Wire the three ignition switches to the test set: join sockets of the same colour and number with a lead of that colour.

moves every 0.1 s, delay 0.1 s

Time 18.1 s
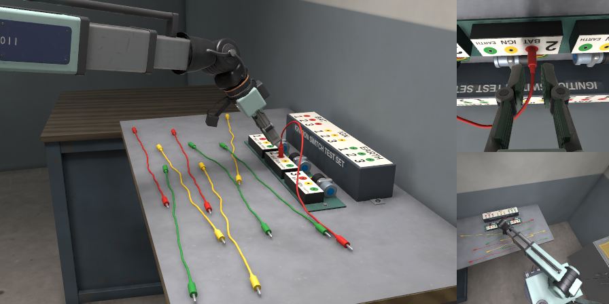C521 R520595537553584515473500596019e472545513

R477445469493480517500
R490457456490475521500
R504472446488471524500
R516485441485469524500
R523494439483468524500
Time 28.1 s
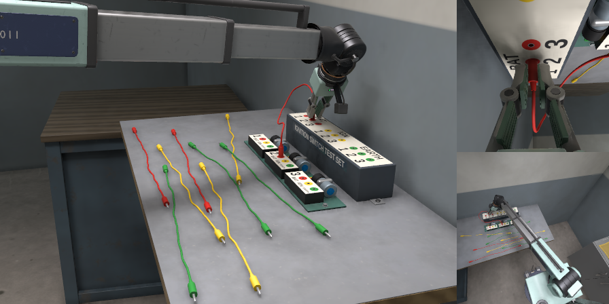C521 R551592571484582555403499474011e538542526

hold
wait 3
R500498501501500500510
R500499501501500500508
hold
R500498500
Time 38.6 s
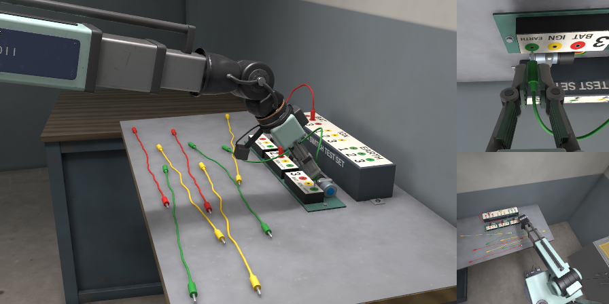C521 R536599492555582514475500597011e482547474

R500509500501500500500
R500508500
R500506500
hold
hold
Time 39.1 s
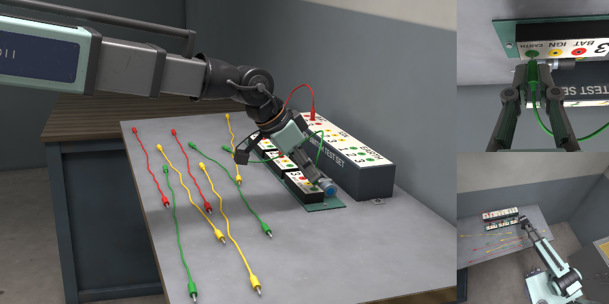C521 R536601492555582515475499597011e482549474

hold
R501509500
R501516500
R501520500
R500520500
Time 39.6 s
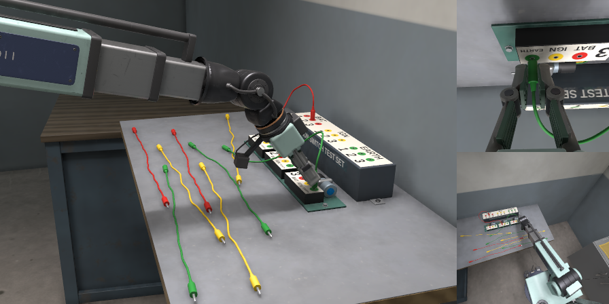C521 R536603492556581515475499597011e482550474

R500520500
R501515501
R501508501
R501501501
R501498501
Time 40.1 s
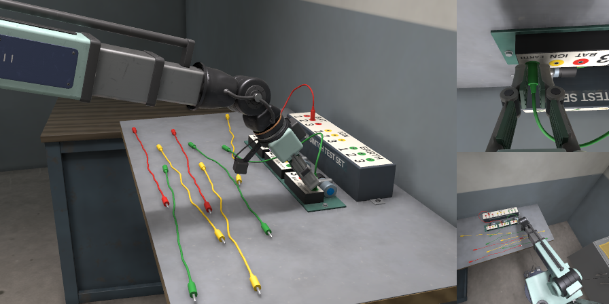C521 R536605492557581516475499597011e481553474

R501496501
hold
hold
hold
R501497500500499499510
R501498500500499499508
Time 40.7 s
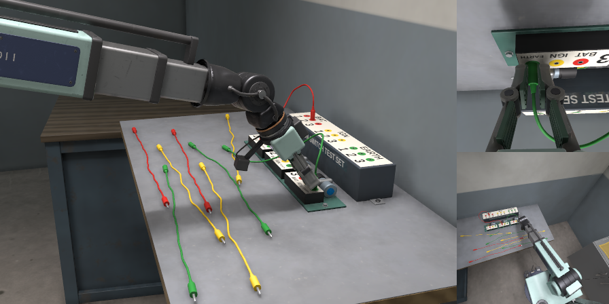C521 R536605492554583515475499597011e483551474

hold
hold
hold
hold
hold
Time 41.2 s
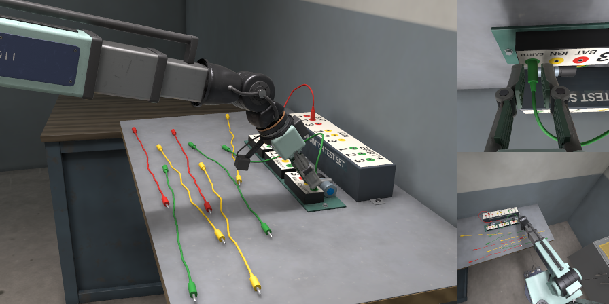C521 R536604492555582515474500597019e483551474

hold
R496489499
R491476498500501501500
R481458496500503503500
R472446495499506506500
R464442503498511513500
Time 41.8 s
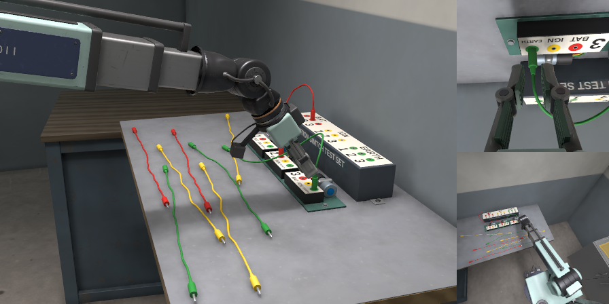C521 R533596491554583514476499597019e481546473

R460445515497517520500
R463458533497522526500
R467472549498525530500
R473486559500526532500
R477494564502527533500
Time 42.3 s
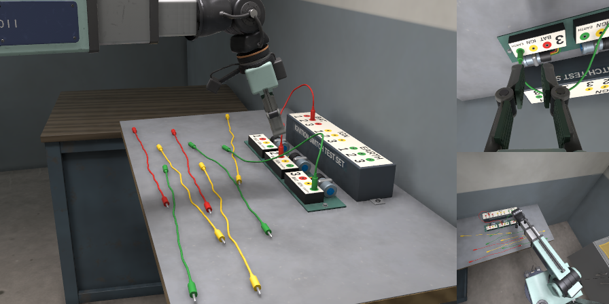C521 R518578501529596501501498600019e479524485

R480499565505528534500
R482501565508528534500
R483502563511528534500
R483503563513528533500
R482504563516528531500
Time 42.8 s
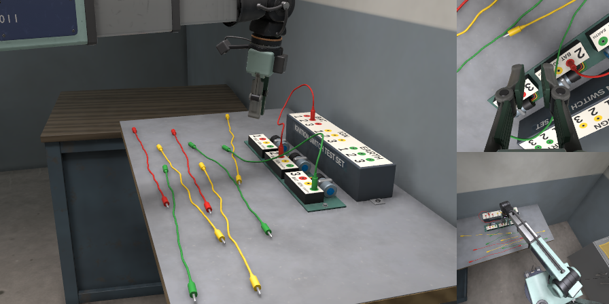C521 R510577526485599508539499592019e496521507

R482506563518528530500
R481513562521528528500
R482522560522528526500
R484536552523527523500
R487548542523525520500
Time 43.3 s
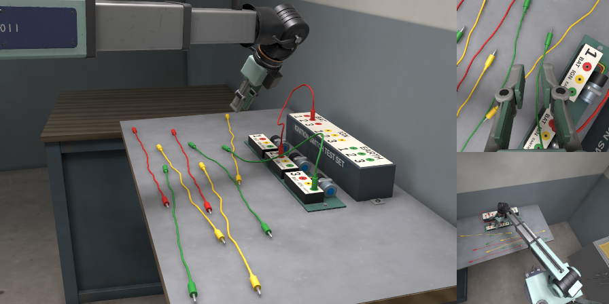C521 R502582550459581542571499571019e505532513

R492554527521522516500
R496554514517518512500
R499545505512512508500
R500535501507507504500
R501521500
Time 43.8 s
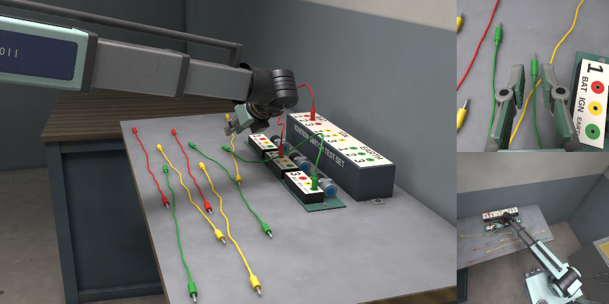C521 R499601559459559570586500551019e502560507

hold
hold
hold
hold
R495509508
R491518516
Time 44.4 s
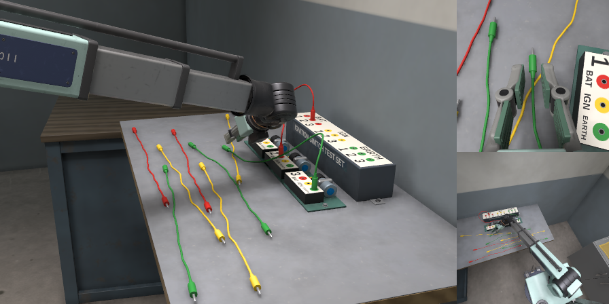C521 R500605559460557571587500549019e502565506

R489525519
R491525516
R494518509
R497510504
hold
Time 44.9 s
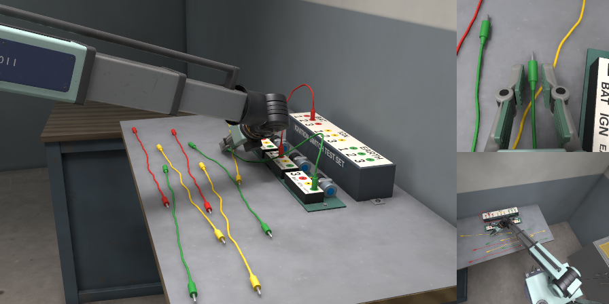C521 R496613565460557571587500549019e499572511

R499505502499500500481
hold
hold
R498504501
hold
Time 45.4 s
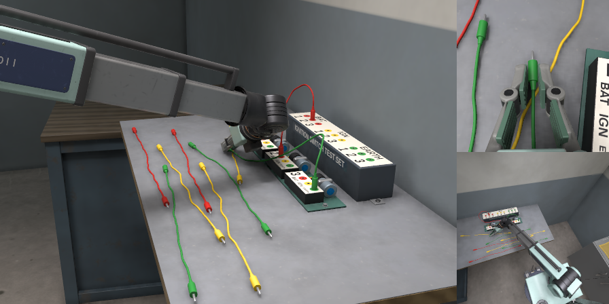C521 R497613565461557572587499549011e499572511

hold
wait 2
R499492500
R501478498497500500500
R508457495493501498500
R516439490489502494500
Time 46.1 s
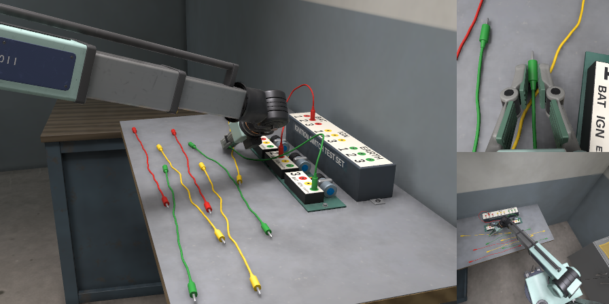C521 R497610565461559571587500549011e499570511

R523427486484503492500
R526423484481503490500
R528421483479504489500
R529421483477504488500
R531423482475505488500
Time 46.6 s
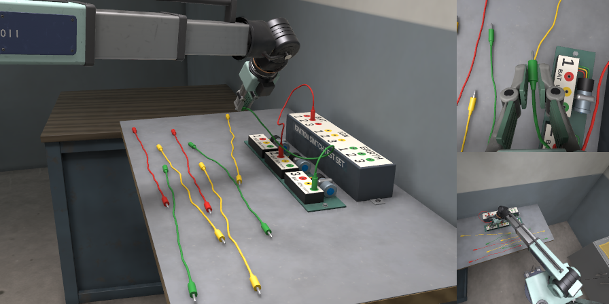C521 R506581559471578556589500545011e501538513

R534426480474505488500
R540432477473505488500
R547439473472505488500
R554450469472505488500
R560461465471505488500
